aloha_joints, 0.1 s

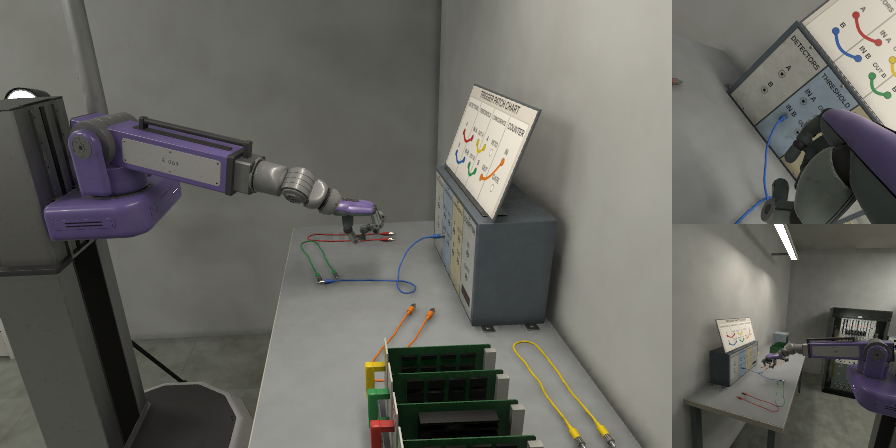R joints 16 78 22 41 -32 -60, 689 -97 106, 34 -5 -94, 91 27 31, 6, tips 17 30 104, 18 66 105, 6 36 87, -9 31 78, -18 32 70. Torso joints 704. Base. Camera 628 -1193 589, -2 93 -37, 100 0 -5
[0.274, 1.366, 0.022, 0.713, -0.552, -1.050, 0.07, 0.017, 0.030, 0.104, 0.018, 0.066, 0.105, 0.006, 0.036, 0.087, -0.009, 0.031, 0.078, -0.018, 0.032, 0.070, 0.704, 0.000, 0.000, 0.000]

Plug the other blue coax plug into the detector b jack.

[0.329, 1.388, 0.035, 0.759, -0.794, -1.310, 0.07, 0.017, 0.030, 0.104, 0.018, 0.065, 0.105, 0.006, 0.036, 0.087, -0.009, 0.031, 0.077, -0.018, 0.033, 0.070, 0.704, 0.000, 0.000, 0.000]
